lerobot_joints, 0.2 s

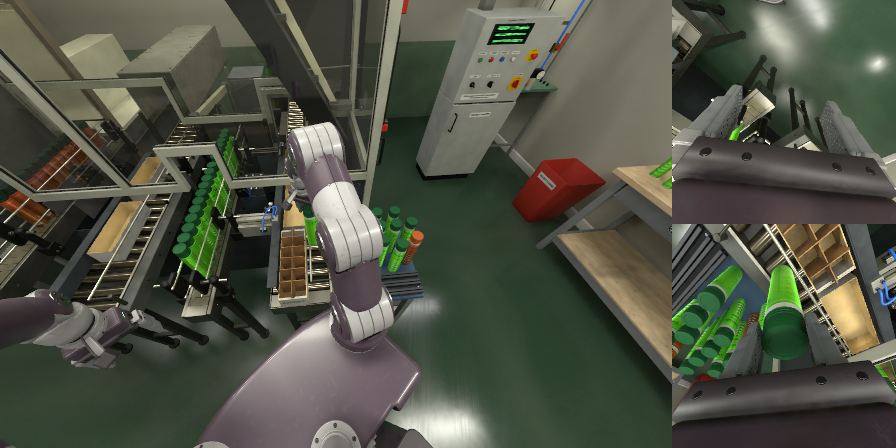R joints 23 27 25 85 -8 37 49, 468 -379 402, 5 -11 -99, 91 42 0, 51. L joints 4 16 17 110 0 37 -4, 412 213 441, 0 0 -100, 0 100 0, 94. Torso joints 975. Base. Head -45 52. Camera -3 -54 1039, 43 -43 -79, -71 -71 0
{"right_j1.pos": 22.6, "right_j2.pos": 27.5, "right_j3.pos": 25.5, "right_j4.pos": 85.0, "right_j5.pos": -8.0, "right_j6.pos": 37.2, "right_j7.pos": 49.0, "right_grip.pos": 54, "left_j1.pos": 4.1, "left_j2.pos": 16.0, "left_j3.pos": 17.1, "left_j4.pos": 109.8, "left_j5.pos": -0.1, "left_j6.pos": 37.1, "left_j7.pos": -4.0, "left_grip.pos": 100, "t1.pos": 975.4, "forward.pos": 0.0, "left.pos": 0.0, "turn_left.pos": 0.0, "pan.pos": -45.0, "tilt.pos": 52.0}

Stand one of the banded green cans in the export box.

{"right_j1.pos": 15.8, "right_j2.pos": 28.5, "right_j3.pos": 24.9, "right_j4.pos": 83.6, "right_j5.pos": -7.5, "right_j6.pos": 38.2, "right_j7.pos": 51.3, "right_grip.pos": 43, "left_j1.pos": 4.1, "left_j2.pos": 16.0, "left_j3.pos": 17.1, "left_j4.pos": 109.8, "left_j5.pos": 0.0, "left_j6.pos": 37.1, "left_j7.pos": -4.2, "left_grip.pos": 100, "t1.pos": 975.4, "forward.pos": 0.1, "left.pos": 0.1, "turn_left.pos": 0.0, "pan.pos": -44.9, "tilt.pos": 52.0}
